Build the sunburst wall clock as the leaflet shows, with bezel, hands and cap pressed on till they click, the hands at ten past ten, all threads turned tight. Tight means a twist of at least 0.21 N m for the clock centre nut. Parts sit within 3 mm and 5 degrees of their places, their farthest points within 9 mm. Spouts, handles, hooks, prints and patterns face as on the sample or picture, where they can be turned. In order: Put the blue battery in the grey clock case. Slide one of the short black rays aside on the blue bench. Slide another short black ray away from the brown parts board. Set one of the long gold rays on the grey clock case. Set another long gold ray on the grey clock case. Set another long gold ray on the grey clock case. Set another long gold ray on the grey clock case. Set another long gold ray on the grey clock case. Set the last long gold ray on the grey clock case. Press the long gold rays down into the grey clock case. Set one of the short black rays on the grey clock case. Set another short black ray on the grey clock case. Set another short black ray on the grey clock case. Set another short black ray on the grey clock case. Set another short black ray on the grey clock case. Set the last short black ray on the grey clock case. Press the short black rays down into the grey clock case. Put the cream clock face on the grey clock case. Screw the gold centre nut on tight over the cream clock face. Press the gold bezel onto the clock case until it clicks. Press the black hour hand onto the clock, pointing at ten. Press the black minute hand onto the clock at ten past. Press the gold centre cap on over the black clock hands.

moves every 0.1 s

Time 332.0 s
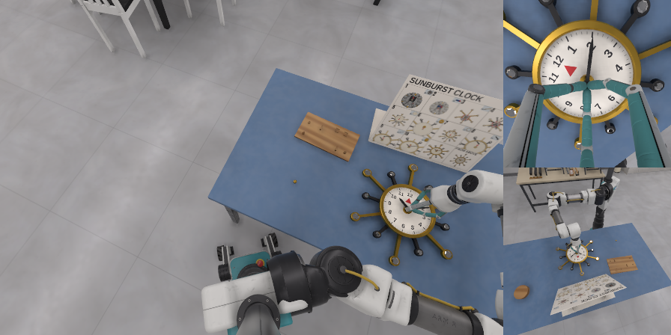C569 R651721296500600500469500405002t500493698i507503698m493504698e637648208

R499509500
R499511500
R499513500
R500514500
R499514500
hold
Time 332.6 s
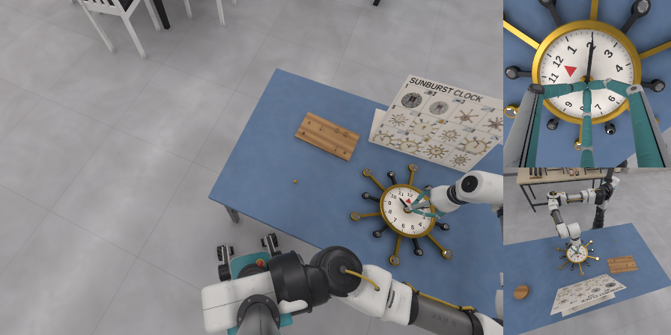C569 R652722297500600500469500405002t500493698i507503698m493504698e638649209

hold
R499507500
R499501500t500498501i499500500m501500500
R499495500t500492501i505504501m494503501
R498490501t500488502i510506502m490506502
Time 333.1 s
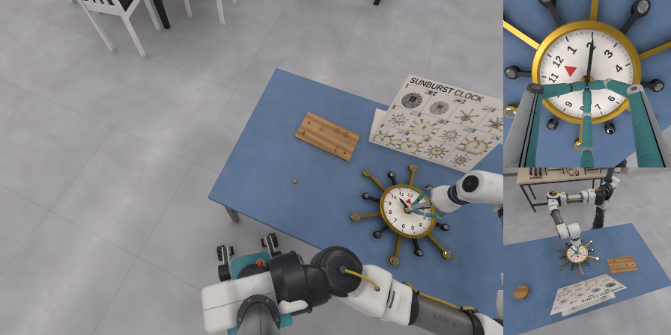C569 R651721296500600500469500405009t500488699i509505698m491505698e637648208

R492489502t500488502i510506502m489506502e501501502
R481491504m494504501
R465496509t500498500m498501500
R449498514e505500511
R435499519500499500500e508502520
